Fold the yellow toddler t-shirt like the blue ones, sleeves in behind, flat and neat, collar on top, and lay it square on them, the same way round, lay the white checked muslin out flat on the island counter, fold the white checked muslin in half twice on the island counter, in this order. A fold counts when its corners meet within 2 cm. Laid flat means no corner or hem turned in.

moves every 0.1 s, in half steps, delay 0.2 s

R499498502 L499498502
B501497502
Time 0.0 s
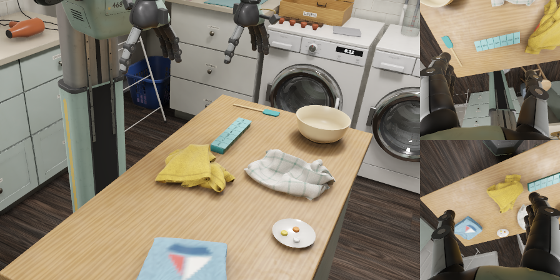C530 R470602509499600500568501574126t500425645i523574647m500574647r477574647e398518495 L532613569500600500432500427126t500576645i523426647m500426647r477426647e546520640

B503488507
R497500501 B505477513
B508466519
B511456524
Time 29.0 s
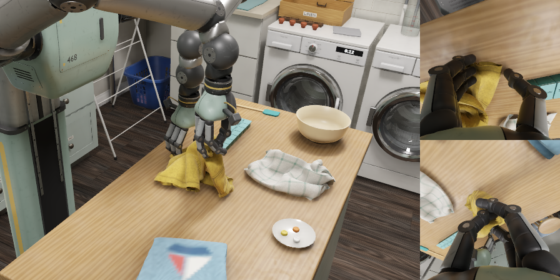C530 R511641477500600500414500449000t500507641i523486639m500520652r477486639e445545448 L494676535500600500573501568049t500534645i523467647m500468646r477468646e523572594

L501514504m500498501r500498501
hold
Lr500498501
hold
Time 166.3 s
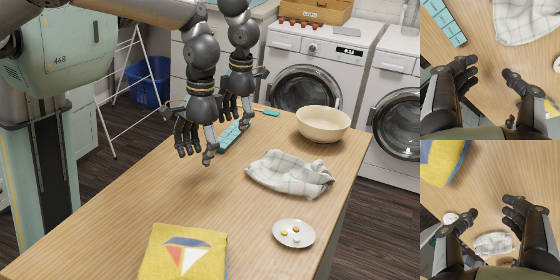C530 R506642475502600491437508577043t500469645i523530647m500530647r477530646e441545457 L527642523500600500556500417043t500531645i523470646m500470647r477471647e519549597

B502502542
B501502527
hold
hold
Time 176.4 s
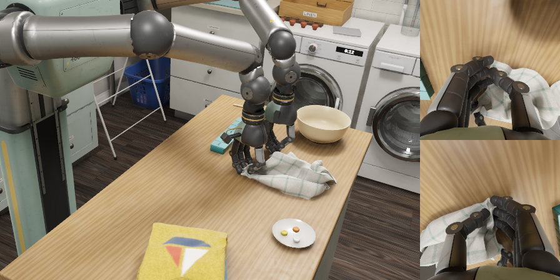C530 R537678513502600497440504580004t500491642i523510646m500513646r477509645e472578486 L561673541502600500591498458000t500507645i523496647m500492648r477497647e523570599

L504494496503508503500t500501500i500499500m500502499r500499500
Rr500499500 L506494495503508503500t500504500i500496500m500498499r500496500
Ri500498499m500495498 L507496493501508504500t500501500i500499500m500500499r500499500
L507498493503508506500t500504500i500496500m500497500r500496500
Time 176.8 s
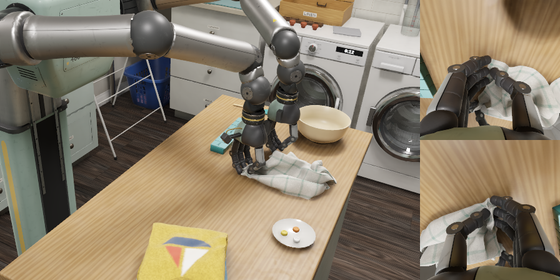C530 R538678513502600497440504580003t500492642i523510646m500513646r477509645e472578486 L562672541499600501588501453000t500509645i523493647m500492647r477493647e522570596

L510498493504508504500t500506500i500494500m500494500r500493500
Rm500495499 L506498495t500509500i500491500m500491500r500490500
Lt500511500i500489500m500489500r500489500
Lt500512500i500489500m500488500r500489500
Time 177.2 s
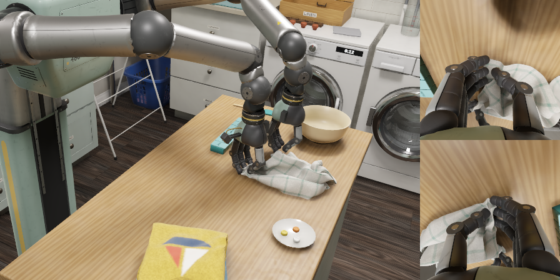C530 R538678513502600497440504580003t500492642i523509645m500513646r477509645e472578486 L565672539496600503585505448008t500513645i523488646m500488646r477488646e522571590

Rt500504499r500499500 Li500492500
hold
Ri500498500m500495498
Rr500499500
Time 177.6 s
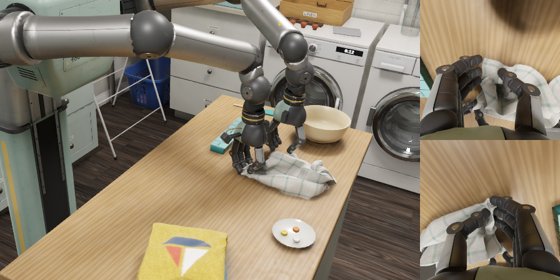C530 R538678513502600497440504580003t500492642i523509645m500512647r477509645e472578486 L565672539496600503585505448031t500525645i523476647m500476646r477476646e522571590

R496500498m500494498
L496506498
Rt500505498i500497499 L497516497500502500500
Rr500498499 L496518496e504528496
L497514497499502499500
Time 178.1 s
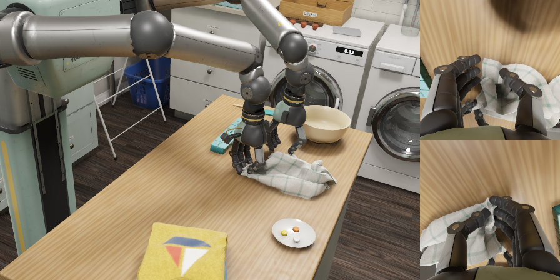C530 R537678513502600497440504580003t500492643i523509646m500512647r477508645e472578486 L564673539496600503585505447034t500527645i523475647m500475646r477475646e522572590

L497512500499502499500
Rr500499500 L496508498500504500500
L494508500
L493510498500502500500t500501500
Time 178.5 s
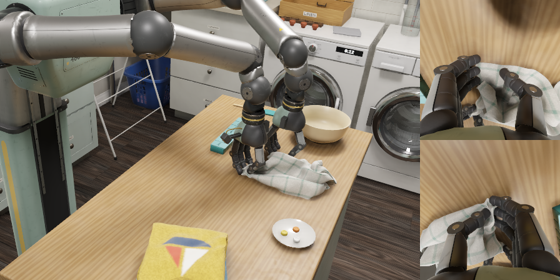C530 R537678513502600497440504580002t500492642i523508645m500512647r477508645e472578486 L565676538497600502584504446034t500526645i523475647m500475646r477475646e523575590

hold
hold
Lt500502501
hold
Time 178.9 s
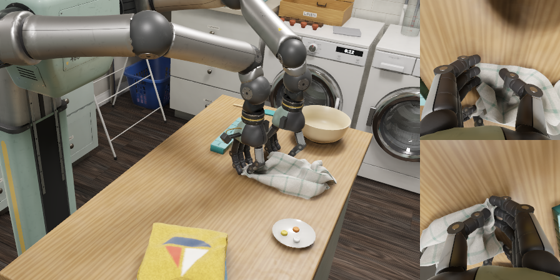C530 R537678513502600497440504580002t500493642i523508645m500512647r477508645e472578486 L565676538498600502583503445033t500526644i523475647m500475646r477475646e523575591

hold
Lt500501501
Lt500497500i500502500m500502500r500502500
Lt500494499i500504499m500504499r500504499
Lt500491498i500505499m500505499r500505499
L493508501i500505499m500504499r500504499
Lt500493499m500503500r500504500
Lt500495499i500503500m500504500
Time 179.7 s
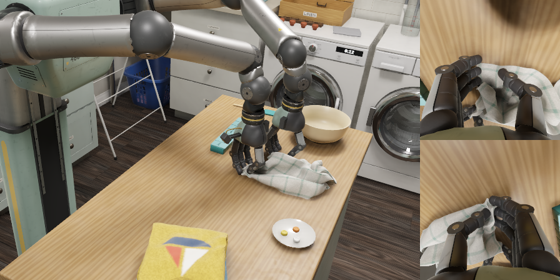C530 R537678513502600497440504580002t500493642i523508645m500512647r477508645e472578486 L565677538497600502583503445025t500521643i523479646m500478646r477479646e523575591

Lt500496500i500503500r500503500
Lt500496500i500503500m500504500r500503500
Lr500503500
Lt500499500
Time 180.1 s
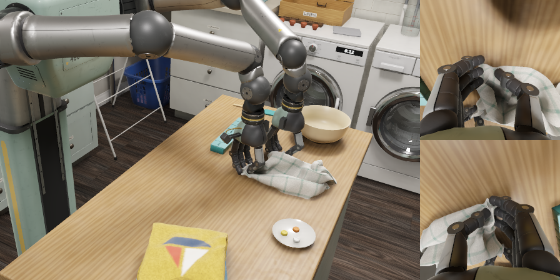C530 R537678513502600497440504580002t500493642i523508645m500512647r477508645e472578486 L564677538497600502583504445017t500516642i523483646m500481645r477482645e523575590

Lt500498500i500502500m500502500r500502500
Lt500500501i500501500
Lt500497500i500502500m500502500r500502500
Lt500497499i500503499m500503500r500503500
L494506503t500496499m500503500
Li500503500m500503500r500503500
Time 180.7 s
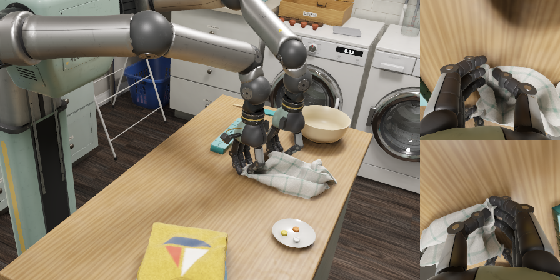C530 R537678513502600497440504580002t500493642i523508645m500512647r477508645e472578486 L565677538497600502583504445010t500512642i523486645m500485645r477486645e523575590

hold
Lt500498499m500502500
Lt500498500i500502500r500502501
Lt500498500
Lt500498500m500502501
Lt500498499i500502499m500503500r500501500
L499504501t500498500r500501500
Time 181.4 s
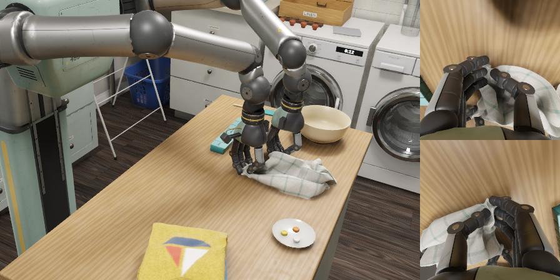C530 R537678513502600497440504580002t500493642i523508645m500512647r477508645e472578486 L564677539496600502583504445002t500509642i523491645m500489645r477490645e523575591

Lt500497500r500502500
L497502500i500501500
Lm500502500
Lt500497499i500502500m500503500r500502500
L497504500
Lr500503500
Lm500503500
L497504500t500496499i500501500
hold
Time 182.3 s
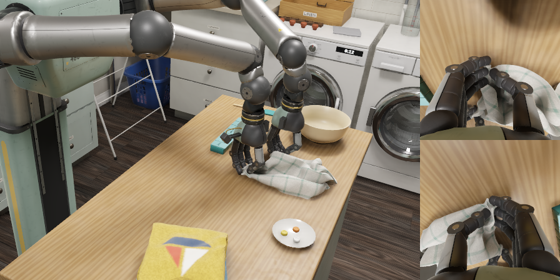C530 R537678513502600497440504580002t500493642i523508645m500512647r477508645e472578486 L564677539496600502583504445000t500507643i523493645m500491646r477492645e523575591

Li500501500m500503499
Lt500496498i500502500r500503499
hold
R497494497500498500500 L496500501
R495486494499496499500 L494490500500500497500m500504499
R493478493499494499500 L492482500499498496500
R492474491499494499500 L490476498499498496500t500497499
R490476492499494499500 L492474500497498497500t500497499r500501500
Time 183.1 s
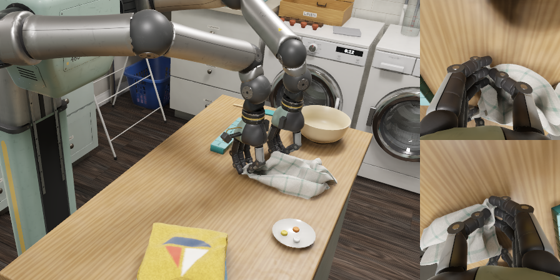C530 R537676512503600496438505578002t500493642i523507645m500512647r477508645e471576484 L564676539498600502583503445000t500506642i523495645m500491646r477494645e523574593

R493478493500494500500 L492476500497498497500i500501500
R495476491500494500500 L492476500497498497500t500497499r500501500
R493476493499494499500 L494476500499498496500t500505503i500498502m500499501r500497502
R492476494499494499500 L493476498499500496500t500502503i500501502m500503501r500501502
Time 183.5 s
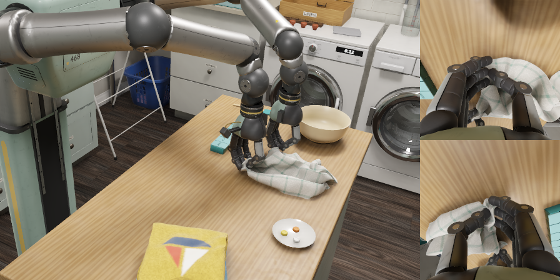C530 R536671510503600496434505575002t500493642i523507645m500512647r477508645e470572482 L563671538500600500584500446000t500505642i523495645m500491646r477495645e523571596

R493476493500494500500 L490476498497500497500t500500502i500502501
R493478493500494500500 L493478498497498497500t500498501i500505500m500505500r500504500
R493478493499494499500 L494478500497498497500t500496501i500505500m500506500r500505500
R495484494 L494484500t500498499i500501499m500503498r500502499
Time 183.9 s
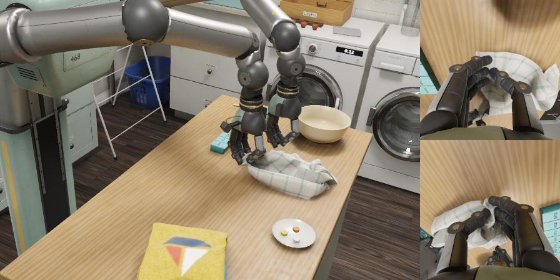C530 R536666509504600495431506572002t500493642i523507645m500512647r477508645e469568480 L562666538503600498585497447000t500507645i523496647m500492647r477495647e522568600

R494492497500498500500 L494492500500500497500t500498499i500499499m500504498
Li500497500r500498500
Lt500496498i500499500m500505498r500499500
hold
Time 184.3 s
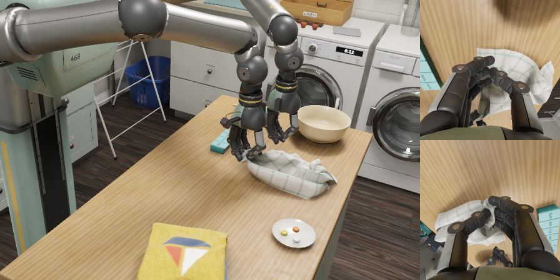C530 R535664508505600495429507570002t500493642i523507645m500512647r477508645e469566479 L561664538505600497585495447000t500507645i523498646m500492648r477498646e522567601

Lt500496499r500501500
Lt500496499
hold
Lt500497499
Lt500498499m500504499
Lr500499500
hold
hold
Lt500498499
hold
hold
hold
hold
hold
hold
Lm500504498
hold
hold
Lr500501500
hold
hold
hold
hold
hold
hold
Lt500499499
hold
Lt500498499
hold
hold
hold
Lt500497499
hold
hold
Lt500498499
hold
hold
hold
hold
hold
hold
hold
hold
hold
hold
hold
hold
hold
hold
hold
hold
hold
hold
hold
hold
Lm500503499
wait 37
L497502500501502501500
L499506501501504501500t500499499r500499500
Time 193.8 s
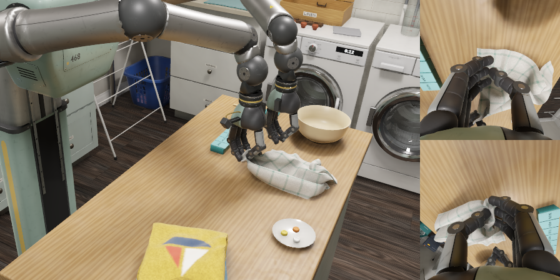C530 R535664508504600495429507570002t500493642i523507645m500512647r477508645e469566479 L561664538505600497585495447000t500506645i523497646m500492648r477498646e522567601

L499508501501504501500t500504499i500496500m500499499r500495500
L499506501503504503500t500503500i500497501m500500499r500496501
L500506500t500506500i500493500m500496499r500493500
L499508499501504501500t500503501i500496501m500498500r500496501
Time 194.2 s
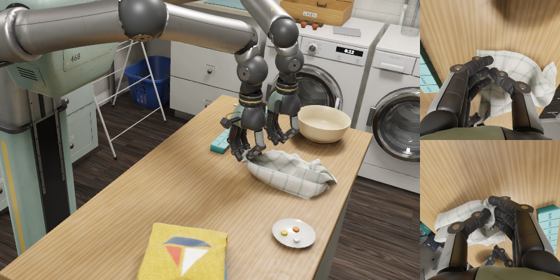C530 R535664508504600495429507570002t500493642i523507645m500512647r477508645e469566479 L562665539503600499583497445000t500509644i523495646m500492647r477495646e522568599

L497508500503504503500t500506500i500494500m500495500r500494500
L499508501501504504500t500503500i500497500m500498500r500497500
L499508501500504503500t500505500i500495500m500495500r500495500
L497508500501504501500t500502500i500498500m500498500r500498500
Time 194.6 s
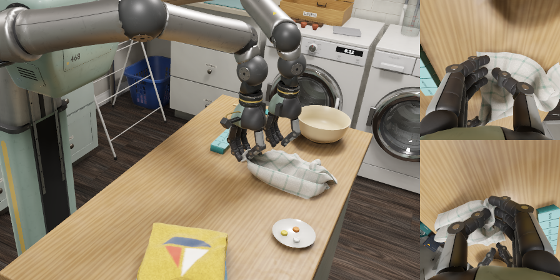C530 R535664508505600495429507570002t500493642i523507645m500512647r477508645e469566479 L562668539500600500582500442008t500514645i523489646m500488647r477489646e522569597

L499508499503504503500t500504500i500495500m500496500r500495500
L499508499t500502500i500498500m500499500r500498500
L497510500501502501500t500505500i500495500m500496500r500495500
L496510501501504501500t500507500i500493500m500493500r500493500
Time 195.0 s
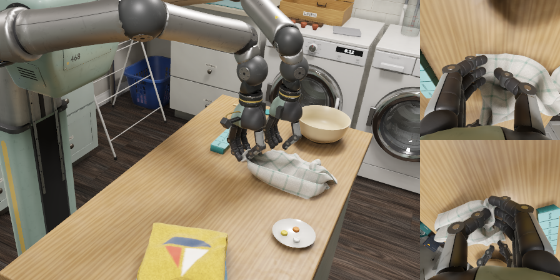C530 R535664508504600495429507570002t500493642i523507645m500512647r477508645e469566479 L562670539498600501580502440015t500517645i523485646m500484647r477485647e523571595

L497512500t500510500i500490500m500490500r500490500
L497512500t500511500i500489500m500489500r500489500
L497512500t500512500i500488500m500489500r500488500
L497514500t500511500i500489500m500490500r500490500
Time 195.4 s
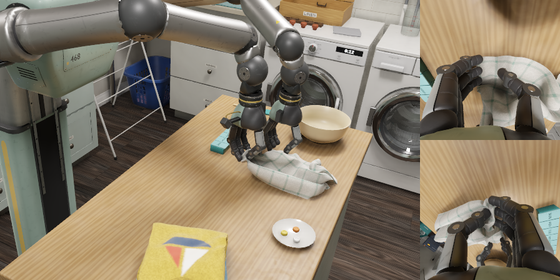C530 R535664508504600495429507570002t500493642i523507645m500512647r477508645e469566479 L562673539498600502579503439033t500526645i523476646m500475647r477475647e523572594

L496514498i500493500
L496512498
L497506500
L497506500
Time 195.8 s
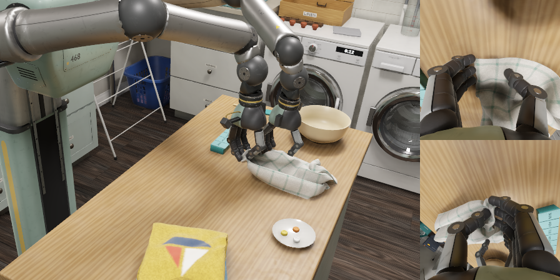C530 R535664508504600495429507570002t500493642i523507645m500512647r477508645e469566479 L562676539498600502579503439051t500535645i523466646m500466647r477466647e523574594

L497506500501500501500
Lt500503501
Lt500500501i500501500m500501500r500501500
hold
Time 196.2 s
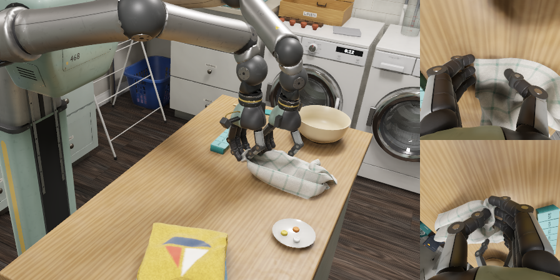C530 R535664508505600495429507570002t500493642i523507645m500512647r477508645e469566479 L562676539498600501579503439052t500535644i523465646m500466647r477466647e523574594

Lt500499501i500503500m500503500r500503500
Lt500497500i500502500r500502500
Lt500499500i500501500m500501500r500501500
hold
Lt500496500i500502500m500502500r500502500
Lt500493499i500504499m500504499r500504499
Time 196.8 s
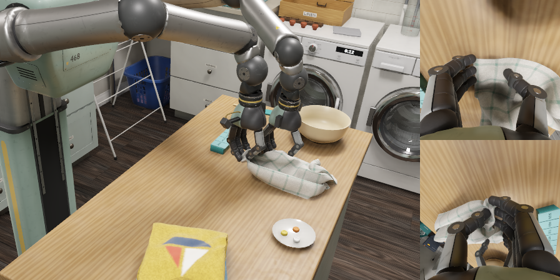C530 R535664508504600495429507570002t500493642i523507645m500512647r477508645e469566479 L563676539498600501579502439048t500533644i523467647m500468647r477468647e523574594

Lt500490498i500505499m500506499r500505499
Lt500491498i500505499m500505499r500505499
Lt500492499i500504500m500505500r500504500
Lt500494500i500504500m500504500r500504500
Lt500497500
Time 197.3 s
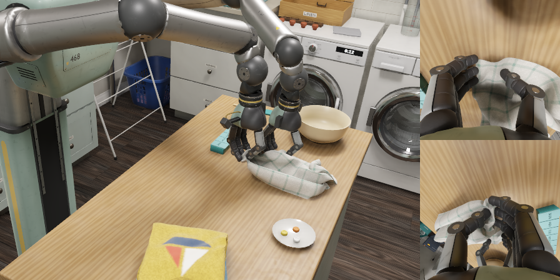C530 R535664508504600495429507570002t500493642i523507645m500512647r477508645e469566479 L563677539498600501579503439035t500525643i523473646m500473646r477473646e523575593

Lt500499501r500502500
Lt500501501
hold
Lt500504502i500499501m500499501r500499501
hold
Lt500505502
Lt500503502
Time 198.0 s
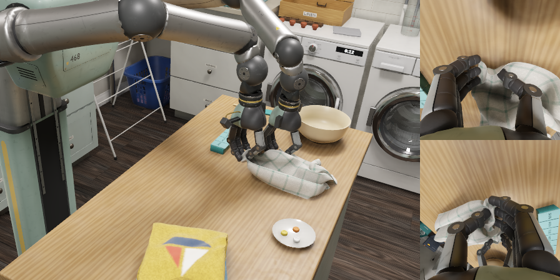C530 R535664508505600495429507570002t500493642i523507645m500512647r477508645e469566479 L562677539497600502579503439030t500522643i523475646m500475647r477475647e523575593

Lt500499501i500502500m500502500r500502500
Lt500496499i500504499m500504499r500504499
Lt500493499i500505499m500506499r500506499
Li500505499
Lt500495499m500504499r500504499
Lt500496499i500503499m500504499r500504499
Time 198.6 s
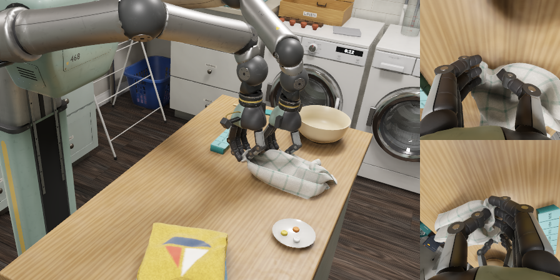C530 R535664508504600495429507570002t500493642i523507645m500512647r477508645e469566479 L563677539498600502579503439021t500518643i523479646m500479646r477479646e523575593

Lt500496500i500503500
Lt500497500m500503500
Lt500497500i500502500m500503500r500502500
Li500502500m500503500r500503500
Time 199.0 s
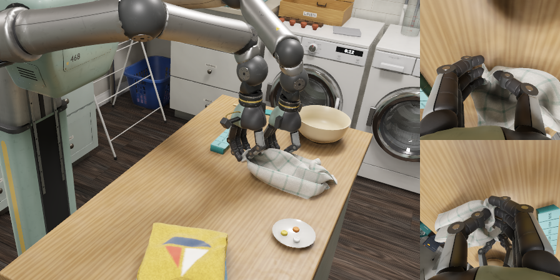C530 R535664508505600495429507570002t500493642i523507645m500512647r477508645e469566479 L563677539497600502579503439013t500514642i523482645m500483645r477483645e523575593

Lt500498500i500502500
Lt500499501
Lt500501501
Lt500502502i500500501r500500501
Lt500503502i500499501m500500501
Lt500500501i500501500m500502500r500501500
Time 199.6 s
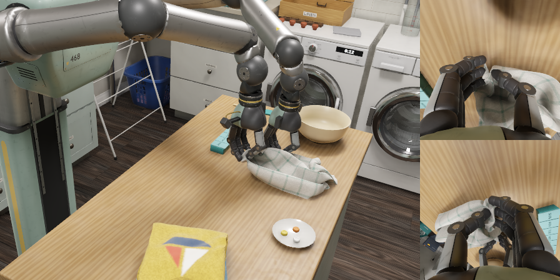C530 R535664508505600495429507570002t500493642i523507645m500512647r477508645e469566479 L562677539497600502579503439009t500512643i523484646m500485646r477485646e523575593

Lt500501501
Lt500498499i500503499m500504499r500503499
Lt500496499i500503499m500504499r500504499
Lm500504499
Li500502500
Lt500497499i500502500m500503499r500502500
Lr500502500
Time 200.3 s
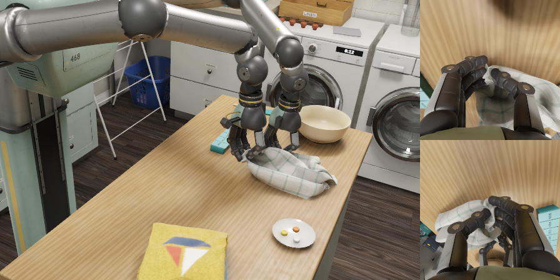C530 R535664508504600495429507570002t500493642i523507645m500512647r477508645e469566479 L562677539497600502579503439004t500509642i523488645m500487646r477488645e523575593

L497500500m500504500
Lt500497500i500501500
L497498500r500502500
Li500501500m500504499
Lt500496499i500502500m500505499r500502500
hold
Lt500496498r500502499
Lt500495498i500502500m500506498r500503499
hold
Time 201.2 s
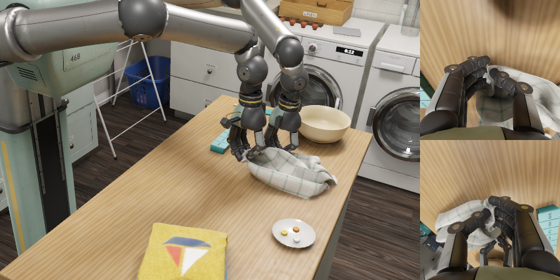C530 R535664508505600495429507570002t500493642i523507645m500512647r477508645e469566479 L562677539497600502579504439002t500508643i523492645m500488646r477492645e523575593

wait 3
R497496497499498499500 L496488501499498496500
R496492496499496499500 L494476500497498494500
R493488495500496497500 L494470500496498496500
R495488494500496497500 L493470501496496496500
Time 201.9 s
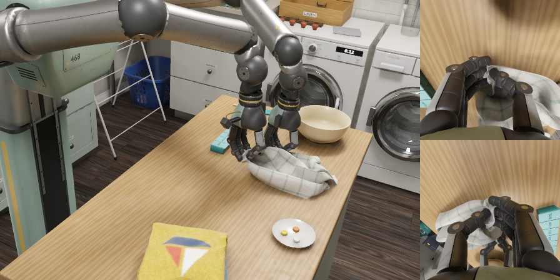C530 R535663508505600494428507569002t500493642i523507645m500512647r477508645e468566479 L562674539499600501580501440002t500507643i523493645m500488646r477492645e523573595

R496488493499496499500 L493468498497496494500
R495486494497496497500 L492466497499496496500
R493486493497494497500 L490468498497496497500
R495484491 L493466498496496496500
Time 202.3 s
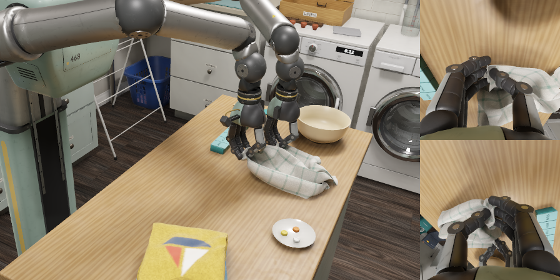C530 R535661507507600494426509567002t500493642i523507645m500512647r477508645e467563477 L561668539502600499581497442002t500507643i523493645m500488646r477492645e523569599

R495482491499496499500 L493466498496498496500
R495480491499494496500 L492466497497498494500
R493480490497494494500 L490464495497496494500
R493480490497494497500 L490464495497496494500
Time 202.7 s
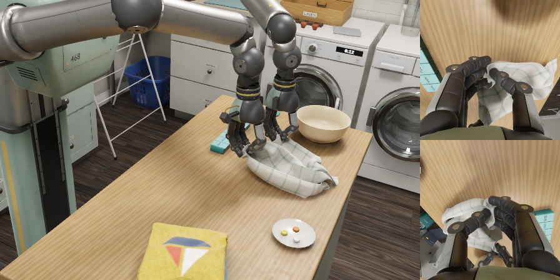C530 R534657505509599493424512563002t500493642i523507645m500512647r477508645e466560475 L560661539506600496582492444002t500507643i523493645m500488646r477492645e522566604

R493476490497494497500 L490464495496498496500
R493474490497494497500 L489464494496498496500e493478504
R493472487497494497500 L489464494497496494500e493478501
R492470485497494494500 L490460492497496494500
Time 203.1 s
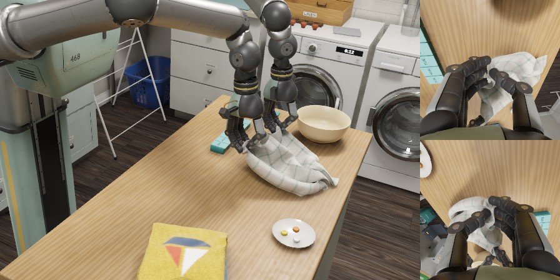C530 R534653503512599491421515560002t500493642i523507645m500512647r477508645e464557473 L559654538510599493583488446002t500507643i523493645m500488646r477492645e520562607

R492468485497494494500 L488460492496498496500
R492466485497494497500 L488460492497498494500
R494466484497494497500 L488460492497496494500
R494464484497494497500 L488460492
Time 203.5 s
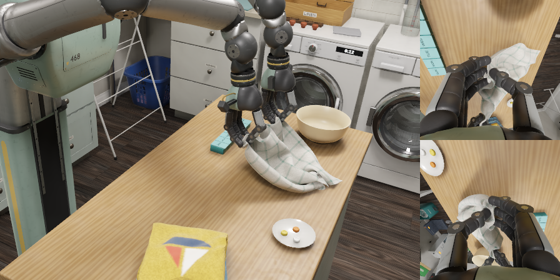C530 R533646500516598490419519555002t500493642i523507645m500512647r477508645e461552470 L557645536515599491584483448002t500507643i523493645m500488646r477492645e518558609

R492462483497494497500 L488460490499498496500
R492460483499494496500 L488458490497496494500
R492458483499494496500 L485458489497496494500e486472499
R492456483496494496500 L485456489497498494500e482462495
